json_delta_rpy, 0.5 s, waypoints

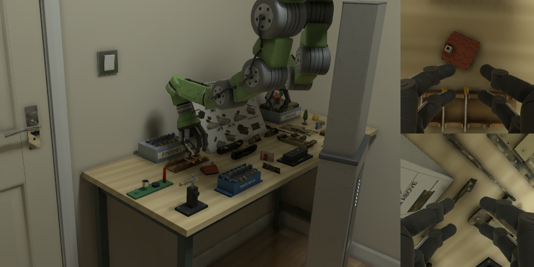R 282 -541 136, 0 0 -100, -89 -46 0, 29, tips 18 -22 146, 18 23 147, -18 22 147, -18 -22 147. L 416 13 76, -41 11 -90, 26 97 0, 28, tips 18 22 146, 18 -22 147, -18 -22 147, -18 22 147. Base. Camera -281 1338 658, 43 -84 -33, -88 -47 3

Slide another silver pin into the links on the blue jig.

{"right": {"position": {"x": 0.5, "y": -0.1, "z": -0.2}, "thumb": {"thumb_x": 0.0, "thumb_y": -0.4, "thumb_z": 0.1}, "index": {"index_x": 0.0, "index_y": -0.1, "index_z": 0.0}, "middle": {"middle_x": 0.0, "middle_y": 0.1, "middle_z": -0.1}, "ring": {"ring_x": 0.0, "ring_y": -0.1, "ring_z": 0.0}}, "left": {"position": {"x": -0.1, "y": -0.7, "z": -40.0}, "rotation": {"roll": -0.5, "pitch": -0.2, "yaw": -0.5}, "grip": 0.11, "thumb": {"thumb_x": 0.0, "thumb_y": -6.7, "thumb_z": 0.0}, "index": {"index_x": 0.0, "index_y": 8.1, "index_z": 0.0}, "middle": {"middle_x": 0.0, "middle_y": 8.1, "middle_z": 0.0}, "ring": {"ring_x": 0.0, "ring_y": -9.9, "ring_z": 0.1}}}
